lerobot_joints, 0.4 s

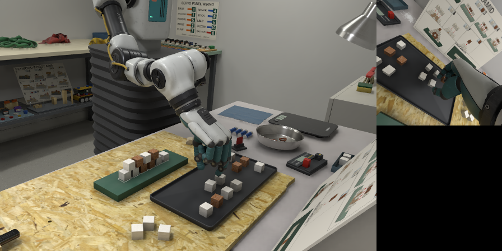R joints 47 13 62 23 -71 -21, 663 -316 71, -1 1 -100, 97 25 -1, 15, tips 15 25 124, 15 68 126, 6 43 74, -10 40 66, -21 39 59. Torso joints 297. Base. Camera 1059 -803 399, -65 67 -35, 70 71 6
{"j1.pos": 47.0, "j2.pos": 13.2, "j3.pos": 62.3, "j4.pos": 23.3, "j5.pos": -71.4, "j6.pos": -21.0, "grip.pos": 16, "thumb_x.pos": 14.7, "thumb_y.pos": 25.5, "thumb_z.pos": 124.5, "index_x.pos": 14.8, "index_y.pos": 67.8, "index_z.pos": 125.9, "middle_x.pos": 6.2, "middle_y.pos": 43.3, "middle_z.pos": 74.1, "ring_x.pos": -10.1, "ring_y.pos": 40.1, "ring_z.pos": 65.8, "little_x.pos": -21.4, "little_y.pos": 39.2, "little_z.pos": 59.2, "t1.pos": 297.2, "forward.pos": 0.0, "left.pos": 0.0, "turn_left.pos": 0.0}

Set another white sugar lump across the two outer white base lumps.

{"j1.pos": 47.5, "j2.pos": 12.7, "j3.pos": 59.1, "j4.pos": 22.8, "j5.pos": -68.3, "j6.pos": -22.0, "grip.pos": 16, "thumb_x.pos": 14.7, "thumb_y.pos": 25.6, "thumb_z.pos": 124.5, "index_x.pos": 14.6, "index_y.pos": 67.4, "index_z.pos": 125.9, "middle_x.pos": 5.7, "middle_y.pos": 43.1, "middle_z.pos": 74.0, "ring_x.pos": -10.2, "ring_y.pos": 40.6, "ring_z.pos": 65.3, "little_x.pos": -20.9, "little_y.pos": 38.9, "little_z.pos": 58.9, "t1.pos": 297.2, "forward.pos": 0.0, "left.pos": -0.1, "turn_left.pos": 0.0}
